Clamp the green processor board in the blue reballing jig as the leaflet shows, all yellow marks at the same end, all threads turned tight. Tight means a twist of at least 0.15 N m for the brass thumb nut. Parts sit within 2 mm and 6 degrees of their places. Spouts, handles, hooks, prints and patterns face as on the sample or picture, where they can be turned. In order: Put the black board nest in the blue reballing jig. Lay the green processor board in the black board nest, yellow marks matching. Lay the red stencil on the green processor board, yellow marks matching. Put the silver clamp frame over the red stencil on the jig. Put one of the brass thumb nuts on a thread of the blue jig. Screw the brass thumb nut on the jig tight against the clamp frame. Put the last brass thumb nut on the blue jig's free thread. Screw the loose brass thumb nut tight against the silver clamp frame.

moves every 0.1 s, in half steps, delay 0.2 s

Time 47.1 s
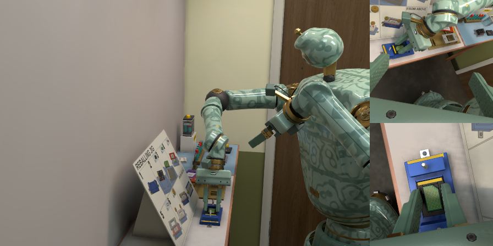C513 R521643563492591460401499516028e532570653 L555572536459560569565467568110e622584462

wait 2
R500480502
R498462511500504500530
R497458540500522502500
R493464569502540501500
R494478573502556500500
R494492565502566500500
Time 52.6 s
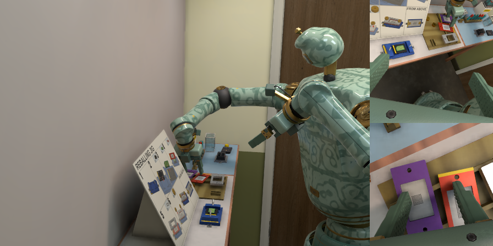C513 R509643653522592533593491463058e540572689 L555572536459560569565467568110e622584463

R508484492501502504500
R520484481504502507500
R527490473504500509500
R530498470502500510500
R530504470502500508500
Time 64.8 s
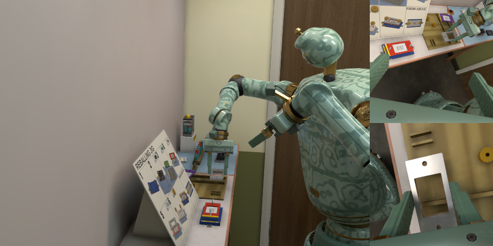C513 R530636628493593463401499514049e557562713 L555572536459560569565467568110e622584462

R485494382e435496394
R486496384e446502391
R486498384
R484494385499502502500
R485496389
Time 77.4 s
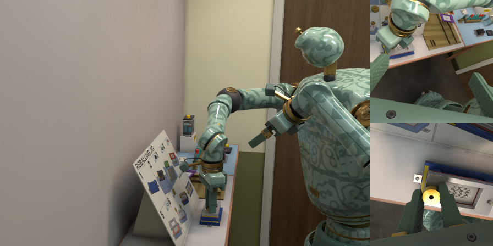C513 R520638554499600500483500599022e540564621 L555572536459560569565467568110e622584463

R500498500498552500500
R500498500498540500500
R500498500500538500500
R500498500500536500500
R500498500500540500500
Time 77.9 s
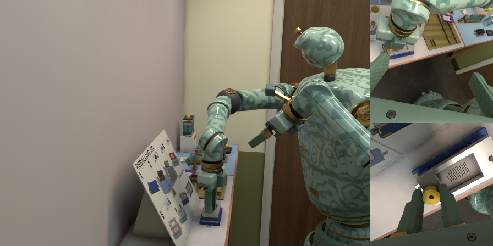C513 R520638554499600500550501586022e539565622 L555572536459560569565467568110e622584463

R500498500500568500500
R500498500498596500500
R500498500498608500500
R500498498500606500500
R500498498500574500500
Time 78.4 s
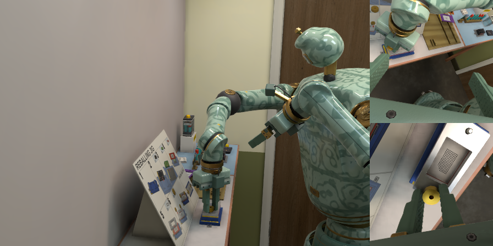C513 R520638554499600499590501544022e539566622 L555572536459560569565467568110e622584463

R500498498498540500500
R500498500498524500500
R500498500500522500500
R500498498500522500500
R500498498498520500510
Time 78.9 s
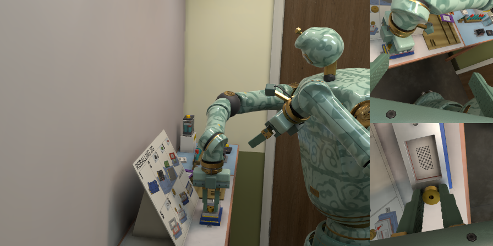C513 R520638554499600500599501484022e539568623 L555572536459560569565467568110e622584463

R500498498498514500507
hold
R502500501500494500500
R502500501500482500500
R500498502500478500500
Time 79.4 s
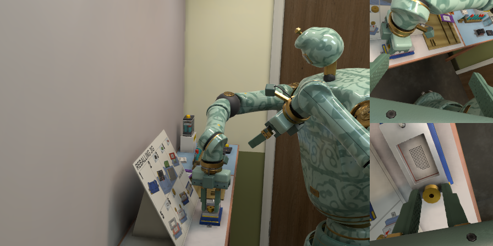C513 R520638554499600499595501469029e539568623 L555572536459560569565467568110e622584463

R500498500500478500500
R502498500500476500500
R502500500500470500500
R502500501500440500500
R500498502500406500500
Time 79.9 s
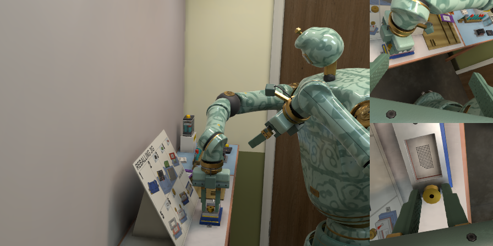C513 R520638554499600499599501488029e539568623 L555572536459560569565467568110e622584463

R500498502500390502500
R502498500500388502500
R502498500500386500500
R500500500500386500500
R500500500500388500500
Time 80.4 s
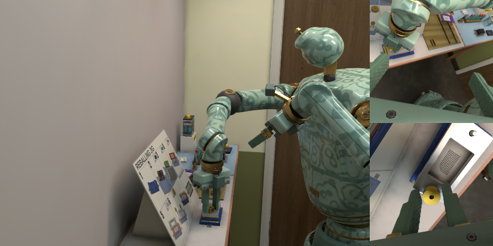C513 R520638554499600499575502566029e539566622 L555572536459560569565467568110e622584463

R502498500500386500500
R500498502500386502500
R500498502500386500500
R500498502500388500500
R500500500498386500500
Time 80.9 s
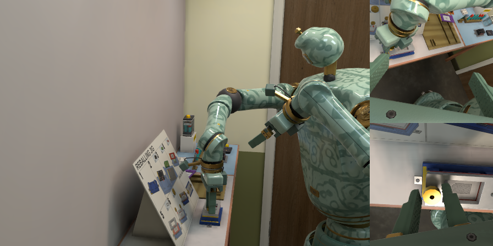C513 R520638554499600500476500597029e540564621 L555572536459560569565467568110e622584463

R500500500498388500500
R500498502500388500500
R502498501500386500500
R502498500500386500500
R500498500500386502500
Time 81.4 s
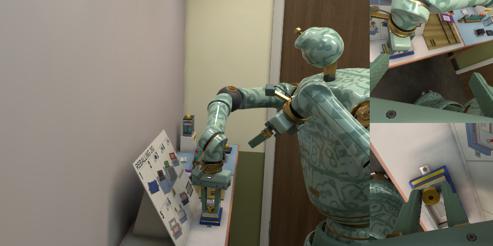C513 R520638554499600499403499525029e540563621 L555572536459560569565467568110e622584463

R500498500500388502500
R502500500500388500500
R502500500500386500500
R500498502500386500500
R500498502500386500500
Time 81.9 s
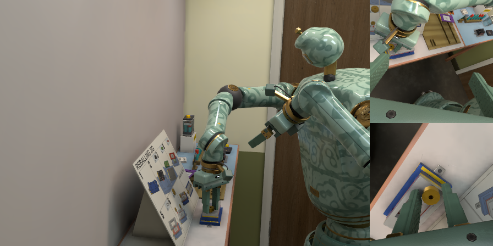C513 R520638554498600499432498426029e540561620 L555572536459560569565467568110e622584463

R500498500500388500500
R502498500500392500500
R502500500500406500500
R500500502500426500490
R500498502500456500500
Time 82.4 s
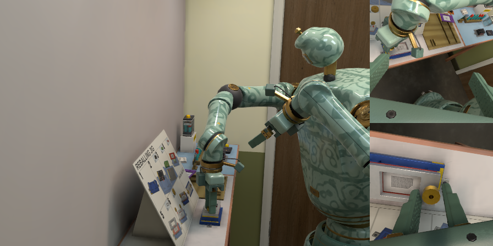C513 R520638554499600499532499405029e540561620 L555572536459560569565467568110e622584463

R500498500500484500500
hold
R500498500500500502496
hold
R500498500500500500500
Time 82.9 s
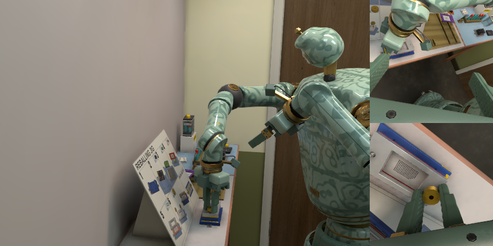C513 R520638554499600499564500423022e540561620 L555572536459560569565467568110e622584463

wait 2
R500498500500528500500
R500498500500560500500
R500498500500586500500
R500498500500604500500
R500498500500612500500
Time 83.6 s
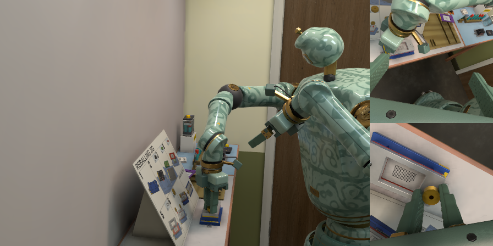C513 R520638554499600499545500411022e540561620 L555572536459560569565467568110e622584463

R500498500500614500500
R500498500500614500500
R500498500500614500500
R500498500500612498500
R500498500500614498500
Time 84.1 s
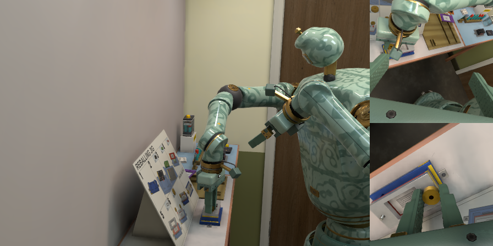C513 R520638554498600499446498416022e540561620 L555572536459560569565467568110e622584463

R500498500500614500500
R500498500500614500500
R500498500500612498500
R500498500500614498500
R500498500500614498500
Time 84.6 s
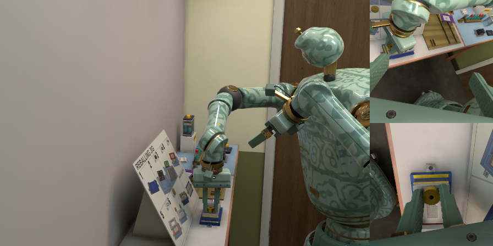C513 R520638554498600499400498507022e540562621 L555572536459560569565467568110e622584463

R500498500500614498500
R500498500500614498500
R500498500498608499500
R500498500498582500500
R500498500498554500500
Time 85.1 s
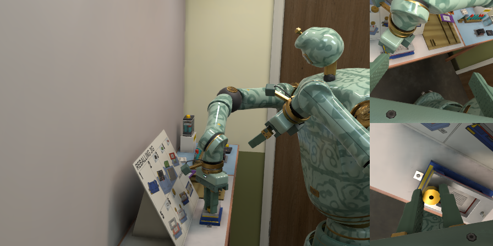C513 R520638554499600500460500592022e540563621 L555572536459560569565467568110e622584463

R500498500498540500500
R500498500498538500500
R500498500498536500500
R500498500498536500500
R500498500498538500500
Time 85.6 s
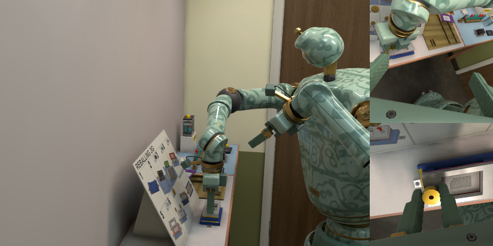C513 R520638554499600500515500599022e540564621 L555572536459560569565467568110e622584463

R500498500498538500500
R500498500498536500500
R500498500498536500500
R500498500498538500500
R500498500498542500500
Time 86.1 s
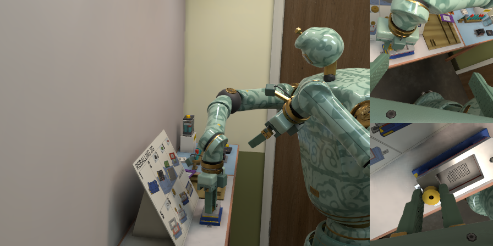C513 R520638554499600500548501588022e540565622 L555572536459560569565467568110e622584463

R500498500498568500500
R500498500498598500500e497514507
R500498500498610500500
R500498500498608500500
R500498500498574500500
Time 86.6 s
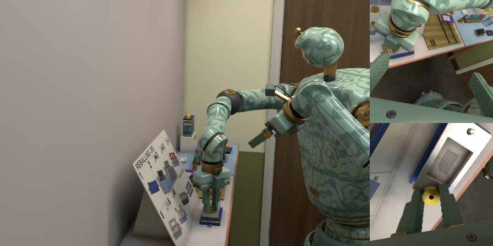C513 R520639554499600500589501546022e539567622 L555572536459560569565467568110e622584463

R500498500498540500500
R500498500500526500500
R500498500500522500500
R500498500500522500500
R500498500500522500510
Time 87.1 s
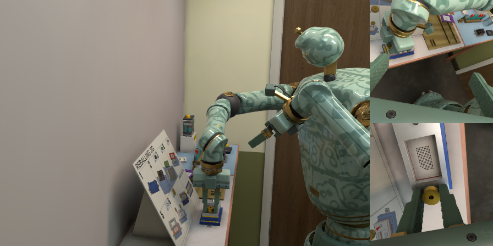C513 R520639554499600499599501485022e539568623 L555572536459560569565467568110e622584463

R500498500500514500507
R502498500500506500500
R502498500500494500500
R502498500500482500500
R500498502500478500500
